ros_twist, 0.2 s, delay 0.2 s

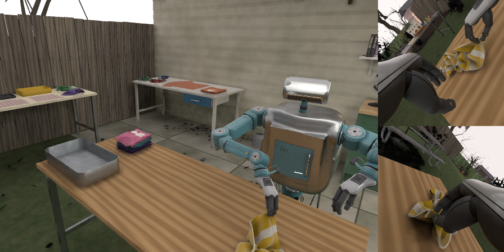R 572 68 920, 20 18 -96, 71 66 27, 2, tips 16 42 121, 21 58 124, 4 59 124. L 494 291 1013, 13 -6 -99, -90 41 -14, 42, tips 15 -18 124, 21 -75 126, 5 -76 126. Base. Camera 1405 330 1576, -72 -60 -34, -65 76 2

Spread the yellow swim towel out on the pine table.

right_twist: {linear: {x: -0.031, y: -0.171, z: 0.062}, angular: {x: 0.14, y: -0.15, z: 0.18}}
right_gripper: {position: 0.000}
right_thumb: {thumb_x: 0.000, thumb_y: 0.000, thumb_z: 0.000}
right_index: {index_x: -0.001, index_y: -0.006, index_z: 0.001}
right_middle: {middle_x: 0.000, middle_y: 0.000, middle_z: 0.000}
left_twist: {linear: {x: 0.000, y: 0.000, z: 0.000}, angular: {x: 0.00, y: 0.00, z: 0.00}}
left_gripper: {position: 0.042}
left_thumb: {thumb_x: 0.000, thumb_y: 0.000, thumb_z: 0.000}
left_index: {index_x: 0.000, index_y: 0.000, index_z: 0.000}
left_middle: {middle_x: 0.000, middle_y: 0.000, middle_z: 0.000}
cmd_vel: {linear: {x: 0.000, y: 0.000}, angular: {z: 0.00}}
